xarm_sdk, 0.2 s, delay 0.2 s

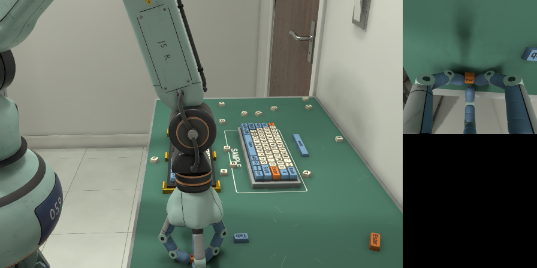R 389 -176 11, 1 -14 -99, 91 -41 7, 18, tips 0 -19 133, 14 9 133, -13 8 132. Base. Camera 379 -752 540, 3 90 -43, 100 -4 0
arm.set_servo_cartesian([388.6, -176.0, 10.9, 176.1, 6.9, 65.6])
arm.set_gripper_position(107)
arm.move_thumb(0.0, -18.8, 132.6)
arm.move_index(14.5, 8.9, 133.0)
arm.move_middle(-12.8, 7.6, 132.0)
base.move(0.0, 0.0, 0.0)

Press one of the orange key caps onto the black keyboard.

arm.set_servo_cartesian([391.2, -132.9, 38.1, 176.0, 6.9, 57.9])
arm.set_gripper_position(91)
arm.move_thumb(0.0, -17.4, 132.0)
arm.move_index(13.1, 7.1, 132.2)
arm.move_middle(-12.5, 7.5, 131.9)
base.move(0.1, 0.0, 0.0)
